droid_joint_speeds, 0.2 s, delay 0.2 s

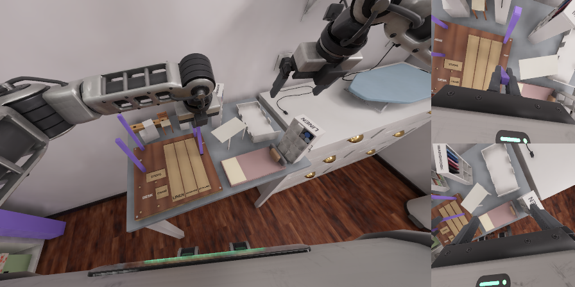R joints 81 61 -62 120 -101 99 55, 437 -250 317, 34 0 -94, 0 -100 0, 110. L joints 78 17 -83 103 -122 99 96, 454 24 203, 35 9 -93, 25 -97 0, 11. Torso joints 455. Base. Head -5 53. Camera 114 -6 540, 60 -5 -80, -9 -100 0

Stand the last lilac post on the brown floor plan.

[0.00, 0.00, 0.00, 0.00, 0.00, 0.00, 0.00, 0.00, 0.00, -0.01, 0.00, 0.00, 0.00, 0.00, 0.00, 1.00, 0.000, 0.000, 0.000, 0.00, 0.00, 0.00]
